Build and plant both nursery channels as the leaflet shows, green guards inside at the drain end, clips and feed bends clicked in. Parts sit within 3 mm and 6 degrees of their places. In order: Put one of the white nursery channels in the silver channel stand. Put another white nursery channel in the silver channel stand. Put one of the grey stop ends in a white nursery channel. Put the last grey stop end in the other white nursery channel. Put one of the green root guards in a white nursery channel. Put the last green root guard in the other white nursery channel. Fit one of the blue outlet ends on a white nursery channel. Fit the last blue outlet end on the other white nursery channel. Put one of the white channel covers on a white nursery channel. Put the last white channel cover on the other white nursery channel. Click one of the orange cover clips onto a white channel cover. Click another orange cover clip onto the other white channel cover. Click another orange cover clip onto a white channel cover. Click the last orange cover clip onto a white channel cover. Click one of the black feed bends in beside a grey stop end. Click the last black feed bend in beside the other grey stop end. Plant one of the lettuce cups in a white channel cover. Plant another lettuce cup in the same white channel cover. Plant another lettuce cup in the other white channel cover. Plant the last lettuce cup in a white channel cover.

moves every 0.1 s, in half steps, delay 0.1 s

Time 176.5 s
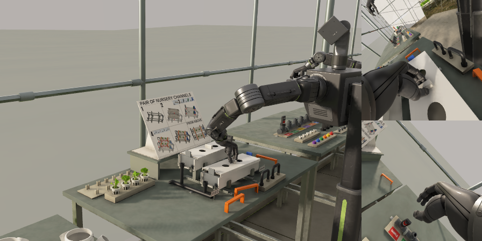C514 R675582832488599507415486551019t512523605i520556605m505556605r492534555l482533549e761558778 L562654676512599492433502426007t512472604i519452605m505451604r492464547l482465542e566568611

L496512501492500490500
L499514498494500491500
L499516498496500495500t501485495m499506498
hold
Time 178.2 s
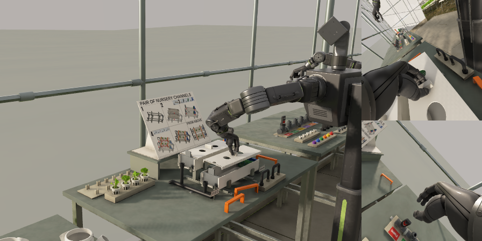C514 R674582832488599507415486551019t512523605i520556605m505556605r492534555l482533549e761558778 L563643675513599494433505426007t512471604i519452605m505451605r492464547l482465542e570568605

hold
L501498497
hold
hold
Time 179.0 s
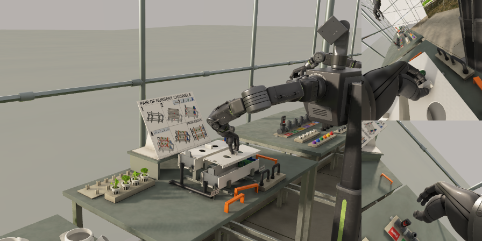C514 R674582832488599507415486551019t512523605i520556605m505556605r492534555l482533549e761558778 L563643675511599494435502424007t512471604i519452605m505451605r492464547l482465542e571568603

hold
L500498500501500502500
hold
L502498499
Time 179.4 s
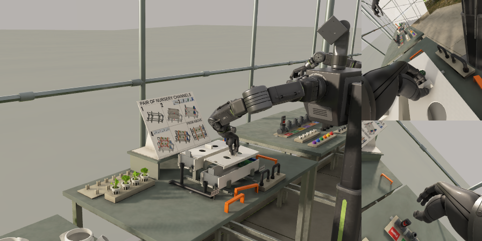C514 R674582832488599507415486551019t512523605i520556605m505556605r492534555l482533549e761558778 L562644675508599493437500422007t512471604i519452605m505451605r492464547l482465542e572568602

L504502499
L504510499500502500500
L504518499498504501500
L502522499
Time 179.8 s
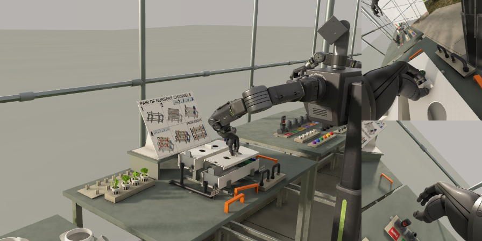C514 R674582832488599507415486551019t512523605i520556605m505556605r492534555l482533549e761558778 L563645675508599493436500423007t512471604i519452605m505451605r492464547l482465542e572568603

L502522499
L502520499
L503516501
L505512502
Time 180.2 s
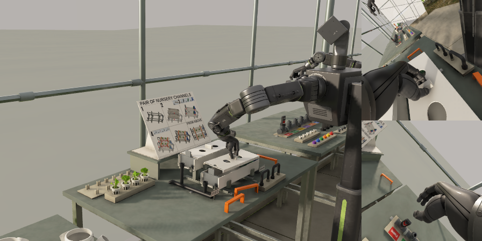C514 R674582832488599507415486551019t512523605i520556605m505556605r492534555l482533549e761558778 L563649675508599492435499424007t512471604i519452605m505451605r492464547l482465542e570568605

L506512504
L504516500504500499500
L501520497
L499522496506500498500
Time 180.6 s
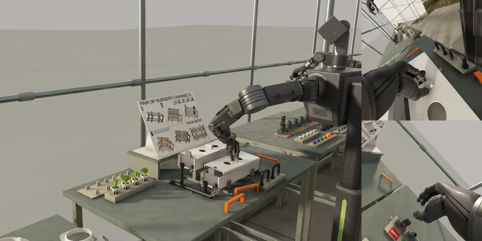C514 R674582832488599507415486551019t512523605i520556605m505556605r492534555l482533549e761558778 L563652675508599493435500424007t512471604i519452605m505451605r492464547l482465542e569568606

L497518497
L494512502
L491506506
L492502507499500498500
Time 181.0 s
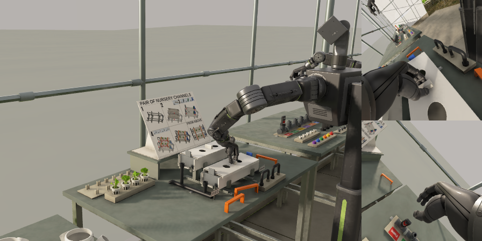C514 R674582832488599507415486551019t512523605i520556605m505556605r492534555l482533549e761558778 L562655675509599495435502424007t512471604i519452605m505451605r492464547l482465542e568569608

L494502507497500497500
L495504504495500493500
L499506503493500492500
L500506500493500492500
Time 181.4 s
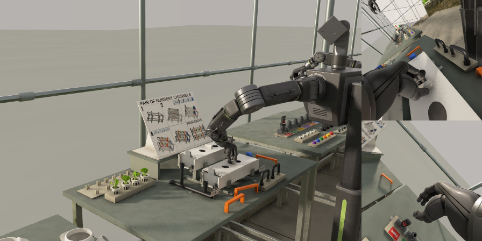C514 R674582832488599507415486551019t512523605i520556605m505556605r492534555l482533549e761558778 L561656676512599493436503424007t513471604i519452605m505451605r492464547l482465542e566569611

L502506499493500494500
hold
L501500497499500498500
hold
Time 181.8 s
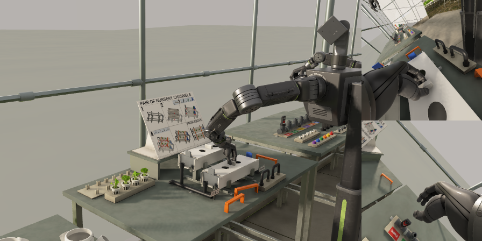C514 R674582832488599507415486551019t512523605i520556605m505556605r492534555l482533549e761558778 L561657677515598490436502424007t513471604i519452605m505451604r492464547l482465542e565569613

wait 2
L502500499t501493498i500503499m500504498
Lt499500500i500501500m500501500
L502498499t500501500i500499500m500499500
L502498499t500501500i500498500m500498500
Lt500501500i500497500m500497500
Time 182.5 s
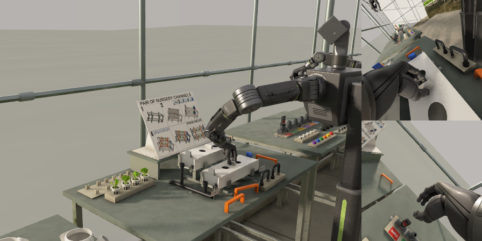C514 R674582832488599507415486551019t512523605i520556605m505556605r492534555l482533549e761558778 L561657676515598490436502424011t512474605i519450605m506450605r492464547l482465542e565569613

Lt500502500i500497500m500497500
Lt500506500i500493500m500493500r500501503l500501503
Ll500501502
Lr500502506l501502505
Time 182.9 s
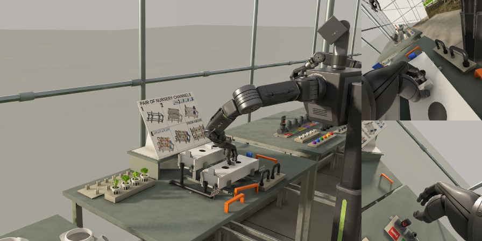C514 R674582832488599507415486551019t512523605i520556605m505556605r492534555l482533549e761558778 L561657677515598490436502424020t512477605i520445605m506445605r492464549l482465544e565569613

Lr500500503l500500503
L502484499t500504500i500496500m500496501r500499503l500500503
L502458499r500500502
L513430512501500502500
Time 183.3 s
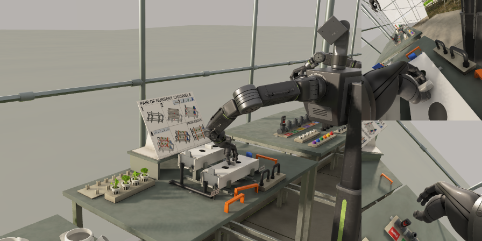C514 R674582832488599507415486551019t512523605i520556605m505556605r492534555l482533549e761558778 L561655677515598490436502424028t512481605i520441605m506440605r492465553l482466548e565569613

L530412531l500500501
L555416562503500503500r500501501
L580438593504500505500
L599466613505502507500l501501501
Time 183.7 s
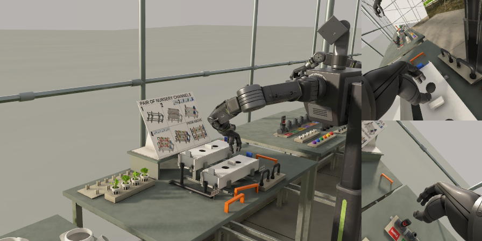C514 R674582832488599507415486551019t512523605i520556605m505556605r492534555l482533549e761558778 L567642683514599491436502424031t512483605i520439605m506439606r492466555l482466549e567568609

L608490625507502508500r500500501
L612508628507500508500e450504611
L614520629509500507500e450502632
L613528627509500507500e456504653
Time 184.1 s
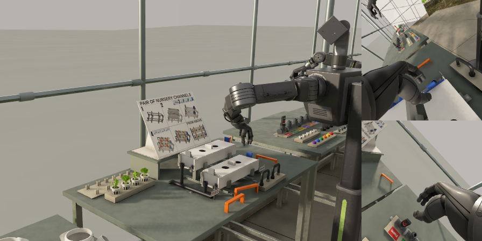C514 R674582832488599507415486551019t512523605i520556605m505556605r492534555l482533549e761558778 L584641704509599493435500424032t512483605i520439605m506439606r492466556l482467550e561568621

L613534627509500507500e468510666
L613542625509500507500e484516679
L609550622509502507500e501534674
L600562609509502507500e518552657
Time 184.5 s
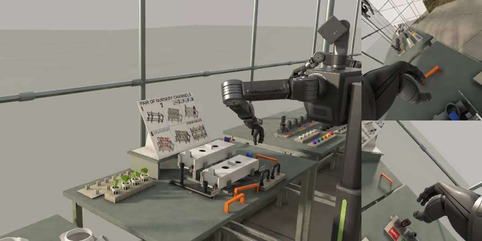C514 R674582832488599507415486551019t512523605i520556605m505556605r492534555l482533549e761558778 L603647726504600497435500424032t512483605i520439605m506439606r492466556l482467550e555569648

L585570593509500505500
L564576569
L541576544
L521568520503500501500
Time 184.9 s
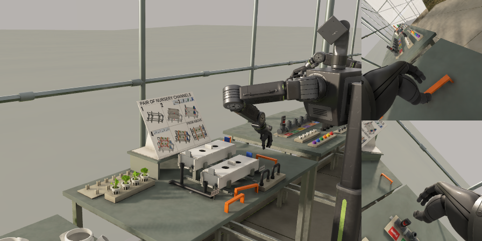C514 R675583832488599507415486551019t512523605i520556605m505556605r492534555l482533549e761558778 L616658741501600500434501425032t512483605i520439605m506439606r492466556l482467550e559578671

L507552506
L502532499
hold
hold
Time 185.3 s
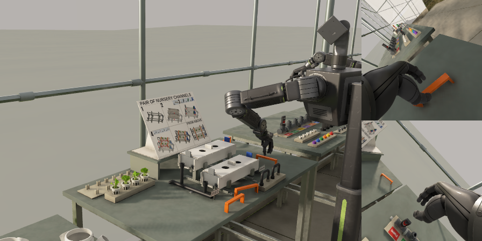C514 R674582832488599507415486551019t512523605i520556605m505556605r492534555l482533549e761558778 L618666743501600501434501425032t512483605i520439605m506439606r492466556l482467550e562585675

hold
L499500498
hold
L499502498
L497516499
L497530499
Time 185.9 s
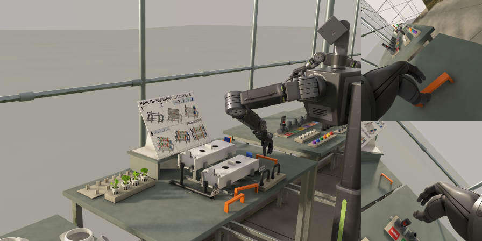C514 R675582832488599507415486551019t512523605i520556605m505556605r492534555l482533549e761558778 L618667743501600501434501425032t512483605i520439605m506439606r492466556l482467550e562586675

L497532499
L500526500
L499514498
L499506498
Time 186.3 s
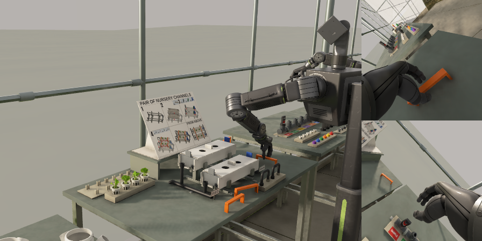C514 R675582832488599507415486551019t512523605i520556605m505556605r492534555l482533549e761558778 L617672744501600501434501425032t512483605i520439605m506439606r492466556l482467550e563588676

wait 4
L500500496
hold
hold
hold
Lt500497500i500503500m500504500
Lt500491500i500509500m500509500
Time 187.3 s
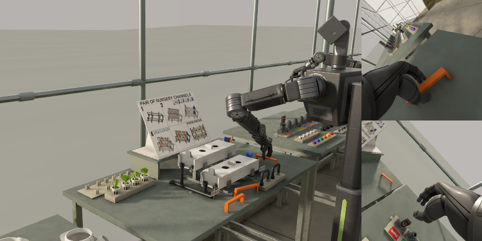C514 R675582832488599507415486551019t512523605i520556605m505556605r492534555l482533549e761558778 L617673743501600501434501425032t512483605i520439605m506439606r492466556l482467550e563589676

Lt500497500i500503500m500502499
Lt501492498i500504499m499504498r500500499l500500499
Lt500497500i500505500m500505500r500500499l500500501
Lt500497500i500505500m500504500r499500500l500500501
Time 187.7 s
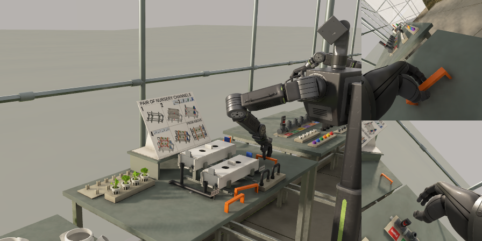C514 R675582832488599507415486551019t512523605i520556605m505556605r492534555l482533549e761558778 L617673743501600501434501425020t512477604i520444605m505444605r492466556l482467550e563589676

Lt500498501i500504500m500504501r500500501
Lt500497499i500501499m500501499
Lt501490497i499504498m500504498r500500498l500500498
Lt502484494i499507497m499506496
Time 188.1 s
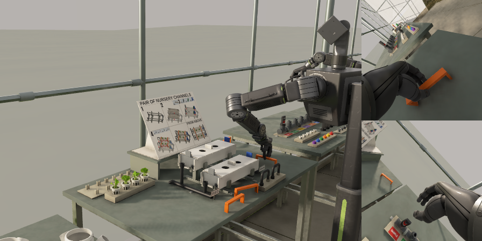C514 R675582832488599507415486551019t512523605i520556605m505556605r492534555l482533549e761558778 L617673743501600501434501425013t513474604i520448605m505448605r492466556l482467551e563589676

Lt502484494i499508498m499507497r500500497l501500498
Lm499508497r500500498l501500498
Lt501485495i499509497r500500498
Lm500508497r500500498l500500498
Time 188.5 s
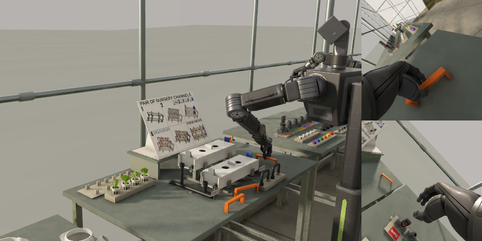C514 R675582832488599507415486551019t512523605i520556605m505556605r492534555l482533549e761558778 L617673743501600501434501425011t513472604i520448605m505449605r492466553l482467548e563589676

Lr500500498l500500498
hold
Lr500500498l500499498
L499482496
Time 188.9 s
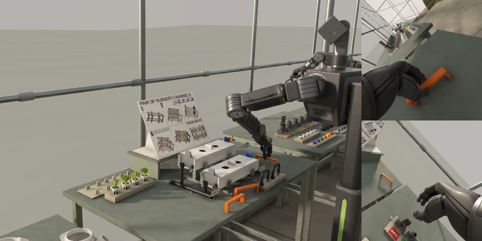C514 R675582832488599507415486551019t512523605i520556605m505556605r492534555l482533549e761558778 L617673743501600501434501425011t513473604i520449605m505449605r492467551l482467546e563589676

L498454494
L486414491r500499498l500499498e475440482
L467380481502500499500e467408466
L439362471e464390441
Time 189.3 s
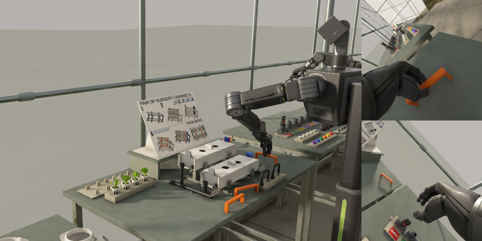C514 R675583832488599507415486551019t512523605i520556605m505556605r492534555l482533549e761558778 L617667743501600501434501425011t513473604i520449605m505449605r492466549l482466544e561585675

Re497502503 L413360460
L389372450r500499500
L374388443499502498500
L361402439
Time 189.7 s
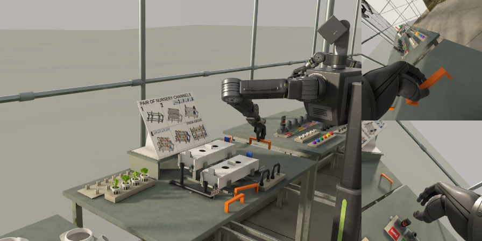C514 R675583832488599507415486551019t512523605i520556605m505556605r492534555l482533549e761558778 L604644738501600502435502424011t513473604i520449605m505449605r492465547l482465543e555568662

L354412438499504498500
L349422436r499499499
L348434434e514490421
L354456438500502500500e512494444
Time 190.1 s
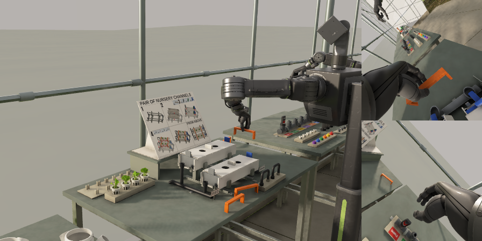C514 R674582832488599507415486551019t512523605i520556605m505556605r492534555l482533549e761558778 L576627727502600502433503425011t513473604i520449605m505449605r491464547l482465543e556564637

L367482443e506500467
L393516454e504510488
L427544469e499514503
L458556482
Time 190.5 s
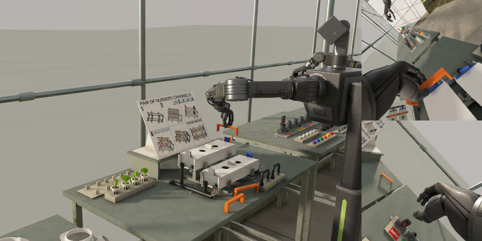C514 R674582832488599507415486551019t512523605i520556605m505556605r492534555l482533549e761558778 L557624719502600502433503426011t513473604i520449605m505449605r491464547l482465543e557564633

L484548491
L496532495
hold
L501504497500500500500
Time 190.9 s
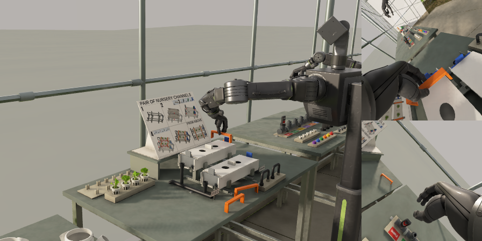C514 R674582832488599507415486551019t512523605i520556605m505556605r492534555l482533549e761559778 L552633717502600502433503426011t513473604i520449605m505449605r491464547l482465543e557566634

L501500497
hold
hold
L501502502499498503500
L502506506499496503500
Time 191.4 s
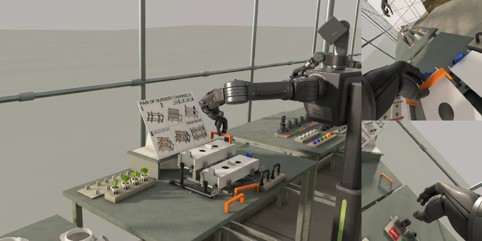C514 R674582832488599507415486551019t512523605i520556605m505556605r492534555l482533549e761559778 L552633717502600502433503426011t513473604i520449605m505449605r491464547l482465543e557567634

L502508506499496503500
L501512502
L502516499
L501522497
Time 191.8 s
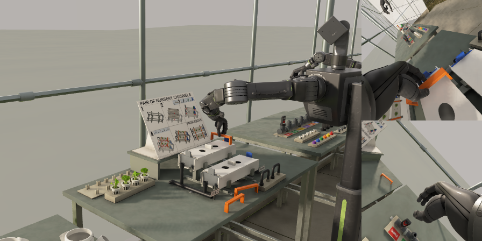C514 R674582832488599507415486551019t512523605i520556605m505556605r492534555l482533549e761559778 L552635718501600501434501425011t513473604i520449605m505449605r491464547l482465543e556567635

L501530497
L501534497
L501534497
L502530499
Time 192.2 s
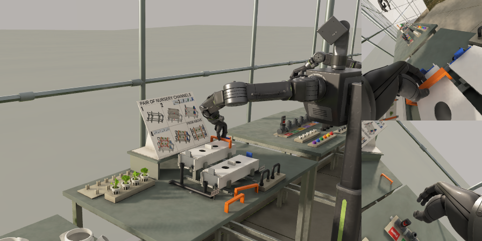C514 R674582832488599507415486551019t512523605i520556605m505556605r492534555l482533549e761559778 L552640718501600501434501425011t513473604i520449605m505449605r491464547l482465543e556569636

L502520499
hold
L501502497
hold
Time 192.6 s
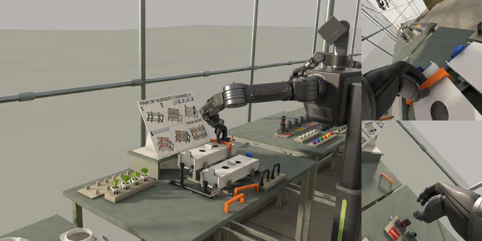C514 R674582832488599507415486551019t512523605i520556605m505556605r492534555l482533549e761559778 L552644718501600501434501425011t513473604i520449605m505449605r491464547l482465543e556570637

hold
Lt501492498i499504499m500504499
Lt500499500i500501500m500501500
Lt500501500i500499500m500499500
Lt500501500i500498500m500498500
Lt500501500i500498500m500498500
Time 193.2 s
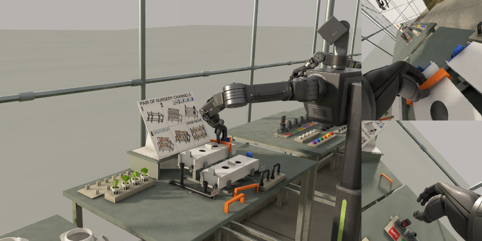C514 R674582832488599507415486551019t512523605i520556605m505556605r492534555l482533549e761559778 L552644718501600501434501425014t513475604i520448605m505448605r491464547l482465543e556570637

L502498499t500502500i500498500m500498500
L501490497
L500482496i500498500m500498500r500500501l500500501
L497478493r500502505l500502504
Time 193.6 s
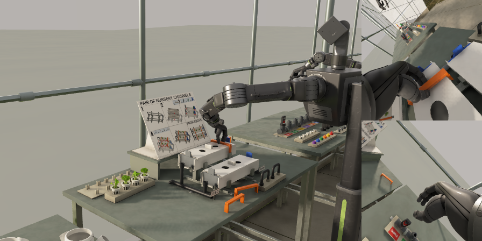C514 R674582832488599507415486551019t512523605i520556605m505556605r492534555l482533549e761559778 L552643718501600501434501425018t512477604i520446605m505446605r491464547l482465543e556570637

L495480487499500498500r500501504l500501503
L489486483r501502504l501501505
L485492478r501502503
L487502484r500501503l501501503
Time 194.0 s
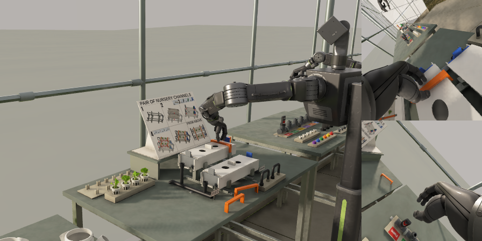C514 R674582832488599507415486551019t512523605i520556605m505556605r492534555l482533549e761559778 L551640716501600501434502425020t512477604i520445605m505444605r492466552l482467547e557569635

L494512490
L499520496l500500501
L501526497r500499501
L501526497i500499500m500499500e498504512
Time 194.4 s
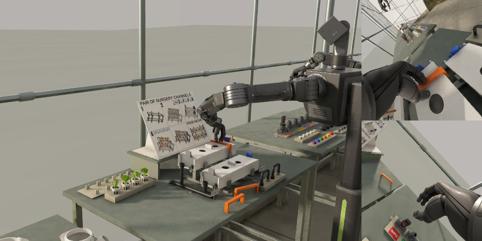C514 R674582832488599507415486551019t512523605i520556605m505556605r492534555l482533549e761559778 L549642714502600501434502425019t512477604i520445605m505445605r492467554l482467550e557570635

L500534496
L499532496i500497501r500500501
L496530495i500496502m500496502
L495520493i500495503m500495503
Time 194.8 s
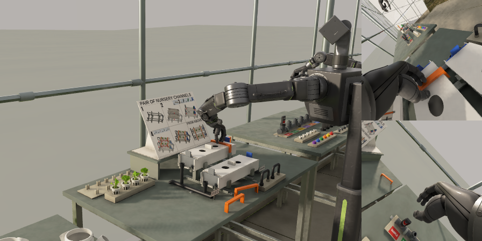C514 R675582832487599507415486551019t512523605i520556605m505556605r492534555l482533549e761558778 L550643715502600502434503425017t512477604i520447603m505447603r492466555l482467550e556570636

L495508493i500493503m500493503
L495496493i500493503m501493503
L499488496i500493503
L507484506499500503500m501495502
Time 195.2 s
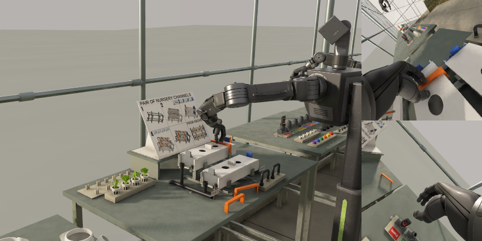C514 R675583832488599507415486551019t512523605i520556605m505556605r492534555l482533549e760558778 L549642714502600502434503425019t512477604i520445605m505445605r492466556l482467550e556570635

L517486515
L519496516i500502499m500502499
L516508513i500504498m499503499
L509518507m499503499
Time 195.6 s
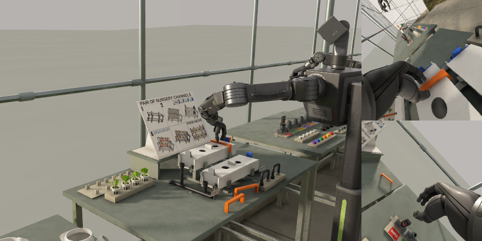C514 R674582832488599507415486551019t512523605i520556605m505556605r492534555l482533549e761558778 L551640716501600501434502425024t512477604i520440607m506441606r492466556l482467550e556569636

L503522503
L502518499
hold
hold
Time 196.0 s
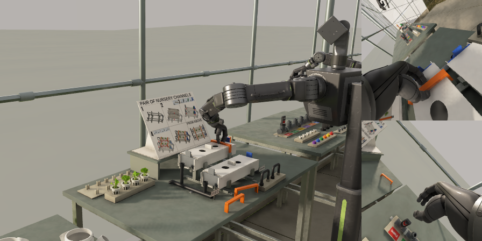C514 R674582832488599507415486551019t512523605i520556605m505556605r492534555l482533549e761558778 L552644717501600501434501425021t512477604i520444605m505443605r492466556l482467550e556571637

hold
hold
hold
Lt500496500i500504500m500505500
hold
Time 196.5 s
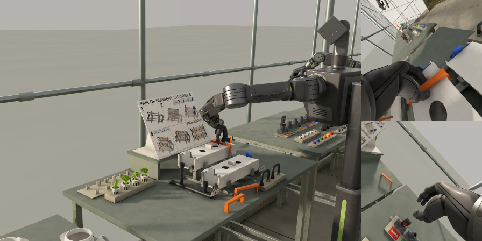C514 R674582832488599507415486551019t512523605i520556605m505556605r492534555l482533549e761558778 L552644717501600501434501425021t512477604i520444605m505443605r492466556l482467550e556571637

Lt500496500i500504500m500505500
Lt500496500i500504500m500504500
Lt501495498i500502499m500503498
Lt502484494i499507498m500508496r500500498l500500498
Lt503474488i498511495m500512493
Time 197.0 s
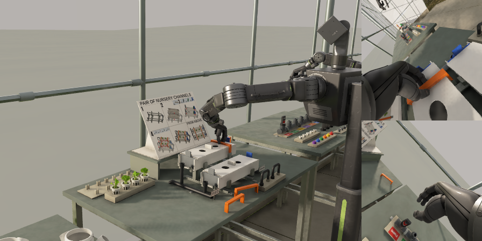C514 R674582832488599507415486551019t512523605i520556605m505556605r492534555l482533549e761558778 L552644717501600501434501425013t513473604i520448605m505448605r492466556l482467550e556571637

Lt503473488i498512495m499513493r500500497l501500498
Li498513495m499514493l501499498
Lr500500498
Lr500500498l500500498
Lr500500498l500500498
hold
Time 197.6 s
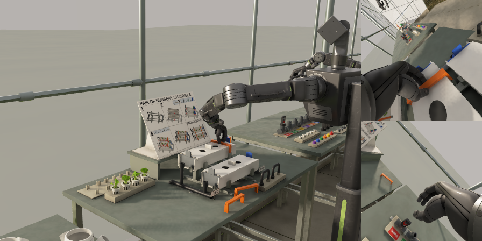C514 R674582832488599507415486551019t512523605i520556605m505556605r492534555l482533549e761558778 L552644717501600501434501425010t512472604i519449605m506449605r492467551l482467546e556571637

Lr500500498l500500498
hold
hold
Lr500499499l500499499
L502496499
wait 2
L502494499r499499499
L502492499
hold
L502492499
hold
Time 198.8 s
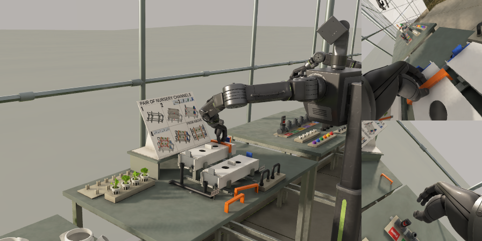C514 R674582832488599507415486551019t512523605i520556605m505556605r492534555l482533549e761558778 L552644717501600501434501425010t513472604i519449605m506449605r491465547l482465543e556571637

hold
L502494499t502486495i499506498m499507497
L502496499t499500500i500501500m500501500
Lt500501500i500499500m500499500
Lt500501500i500498500m500498500
Lt500501499m500498499
Lt500502500i500497500m500497500
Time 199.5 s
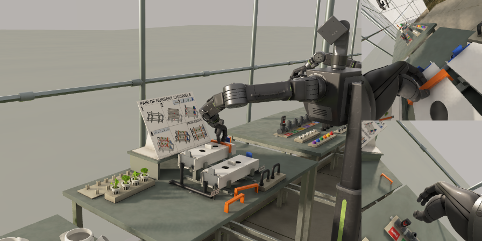C514 R674582832488599507415486551019t512523605i520556605m505556605r492534555l482533549e761558778 L552644718501600501434502425015t513475604i519447605m506447605r491465547l482465543e556571637

Lt500506500i500495500m500495500r500501502l500500501
Lr500501505l500501505
Lm500497500
Lt500501500l500500502
